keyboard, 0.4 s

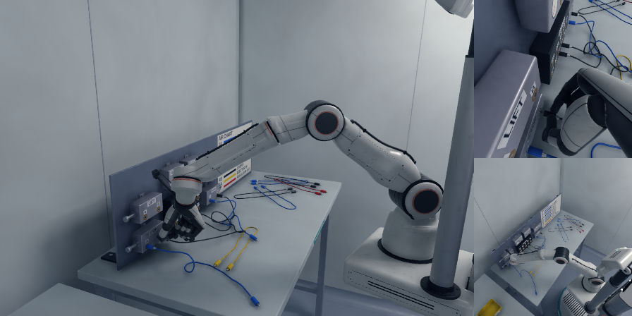R -231 581 1096, -52 85 -4, 43 31 85, 0, tips 26 52 154, 26 78 157, 9 64 88, -14 61 79, -31 60 72. Base. Camera 1471, 0 26 97, 100 -1 0

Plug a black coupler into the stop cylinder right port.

> a1 r1 thumb 1 6 -3 index 1 -6 -4
